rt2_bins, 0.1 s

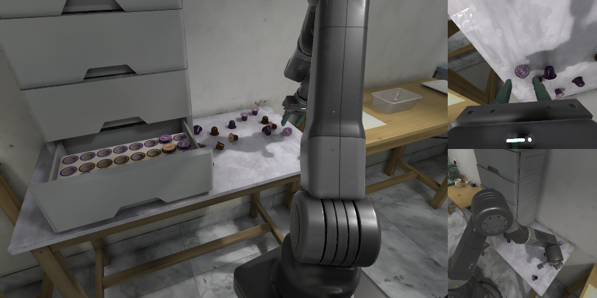R 541 -324 60, 41 -4 -91, 31 94 10, 45. Base. Camera -117 287 536, 74 -37 -57, -45 -89 -1

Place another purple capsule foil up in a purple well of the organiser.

0 128 129 121 128 127 126 150 128 128 128
